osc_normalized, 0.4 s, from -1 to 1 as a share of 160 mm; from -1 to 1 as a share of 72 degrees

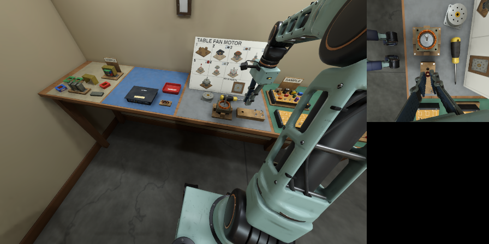R 531 -58 106, 1 0 -100, 96 27 1, 14. Base. Camera -6 152 522, 61 14 -78, 22 -98 0

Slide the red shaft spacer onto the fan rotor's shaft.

[-0.011, 0.336, 0.237, -0.002, 0.002, 0.210, 1.00, 0.000, 0.000, 0.000]
